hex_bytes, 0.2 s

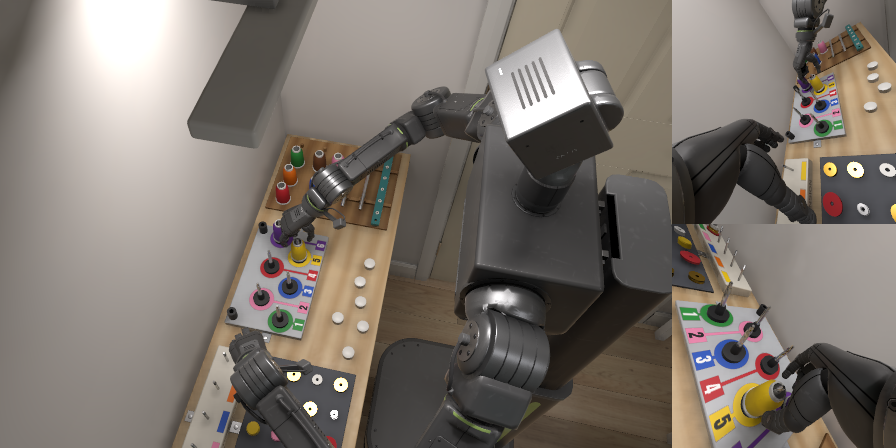R -93 1113 692, 0 100 0, -96 0 -28, 31, tips 13 9 104, 12 69 105, 6 37 61, -8 34 54, -18 33 47. L -144 1005 354, 0 100 0, 39 0 -92, 81, tips 13 10 103, 18 -89 104, 3 -89 105, -11 -90 102, -24 -88 86. Base. Camera 1201, 0 83 56, 100 0 0

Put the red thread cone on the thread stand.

6397F87018007FF8B49E38008008008008008007F37FE805800800800800800800800800800800800800000800800800800800800800800800800800800800800800800800800
